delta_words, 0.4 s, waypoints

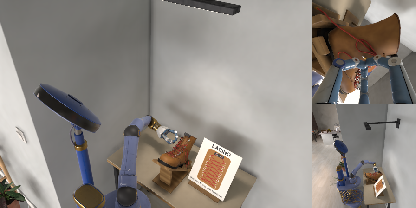R 154 1180 1243, 73 21 -65, 17 -98 -12, 2, tips 0 -1 131, 11 7 133, -11 7 133. Base. Camera 2174, 1 57 82, 100 -2 0

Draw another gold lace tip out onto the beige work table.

R right 0 open 6t500513491i500500500m500499500 B500500500
